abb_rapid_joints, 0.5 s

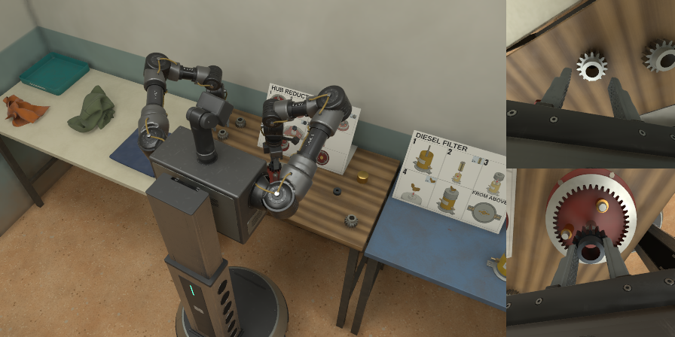R joints 111 6 -106 124 -67 10 77, 384 -52 142, 1 0 -100, -77 -64 0, 35. L joints 104 40 -119 103 -68 6 25, 515 318 73, 0 0 -100, 81 -59 0, 54. Torso joints 735. Base. Camera -710 -721 1565, 54 39 -75, 52 -85 -6
T_ROB_R: MoveAbsJ [111.3,5.8,-105.9,123.8,-67.3,10.0,77.2], vmax, fine, tool0;
T_ROB_R: g_MoveTo 35.4;
T_ROB_L: MoveAbsJ [104.2,40.4,-119.0,103.4,-68.3,6.1,25.3], vmax, fine, tool0;
T_ROB_L: g_MoveTo 53.6;
Set_torso [735.2];
Set_base [0.0,0.0,0.0];

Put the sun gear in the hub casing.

T_ROB_R: MoveAbsJ [107.0,4.7,-109.3,123.0,-66.3,4.6,76.5], vmax, fine, tool0;
T_ROB_R: g_MoveTo 0.6;
T_ROB_L: MoveAbsJ [104.2,40.4,-119.0,103.5,-68.4,6.1,25.4], vmax, fine, tool0;
